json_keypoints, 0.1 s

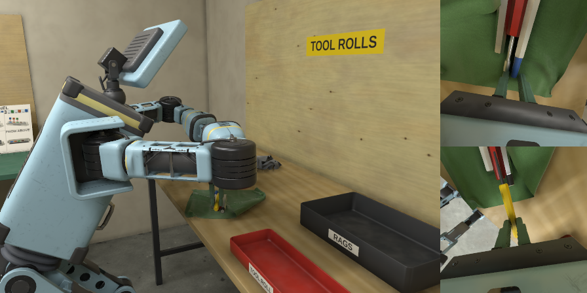R 393 -184 73, 1 1 -100, 89 -46 0, 14. L 486 48 15, 0 0 -100, -88 47 0, 21. Base. Camera 11 -1136 501, 37 90 -24, 92 -39 -2
{"right": {"points": [392.5, -184.4, 192.8, 378.4, -175.7, 72.8, 408.5, -191.3, 72.9]}, "left": {"points": [486.1, 48.5, 134.5, 467.5, 57.8, 14.6, 503.7, 38.5, 14.5]}, "base": [0.0, 0.0, 0.000]}

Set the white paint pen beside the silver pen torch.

{"right": {"points": [392.5, -184.4, 192.9, 380.0, -176.6, 72.8, 406.8, -190.4, 72.9]}, "left": {"points": [486.0, 48.5, 134.7, 470.5, 56.1, 14.8, 500.5, 40.1, 14.7]}, "base": [-0.1, 0.2, 0.000]}
